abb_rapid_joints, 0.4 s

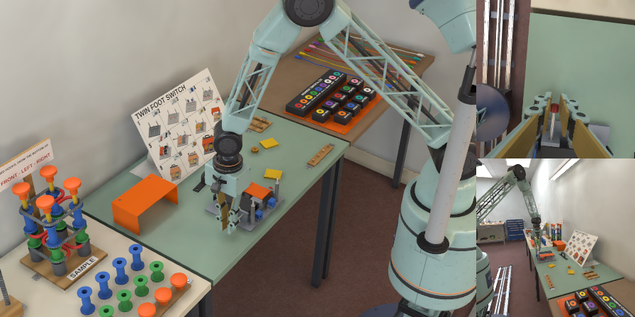R joints -34 41 119 -1 19 -53, 576 372 53, 0 -1 -100, 100 -3 0, 16. Torso joints 154. Base. Camera -326 1623 1443, 46 -66 -59, -82 -57 1
MoveAbsJ [-34.5,41.3,119.4,-1.1,19.3,-53.0], vmax, fine, tool0;
g_MoveTo 16.0;
Set_torso [153.8];
Set_base [0.0,0.0,0.0];

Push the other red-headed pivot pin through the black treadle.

MoveAbsJ [-32.4,40.6,121.4,-1.1,17.9,-55.1], vmax, fine, tool0;
g_MoveTo 0.3;
Set_base [0.0,0.1,0.0];
